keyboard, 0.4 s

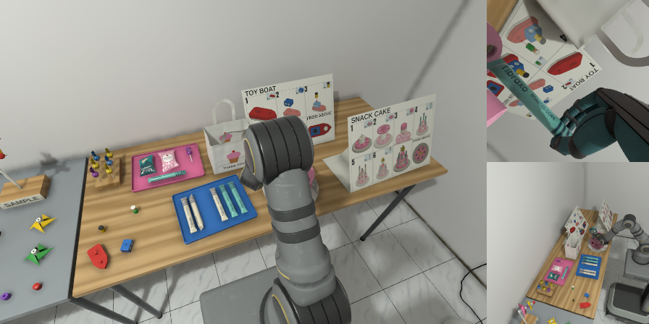R 141 533 586, 88 0 48, -48 3 88, 16, tips 13 24 105, 18 53 105, 4 53 106. Base. Camera 775, 0 75 66, 100 0 0

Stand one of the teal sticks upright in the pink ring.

> f1 x15
